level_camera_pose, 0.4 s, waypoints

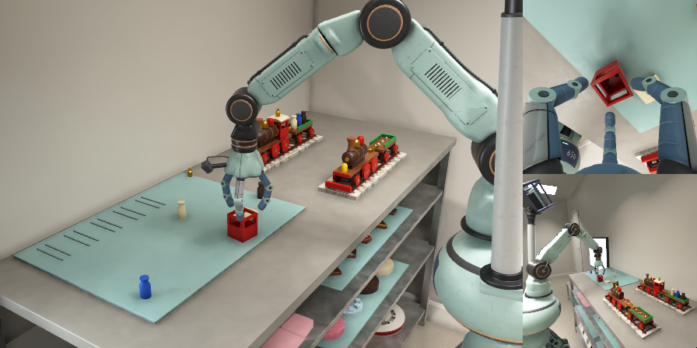R -36 594 1208, 0 100 0, 19 0 98, 70, tips 0 -44 146, 37 21 146, -37 22 147. Base. Camera 683, 0 39 92, 100 -1 0
R491648552500600500519500598070t500500500i500500500m500500500 B500500500

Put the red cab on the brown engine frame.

R491655552499600500519500598070
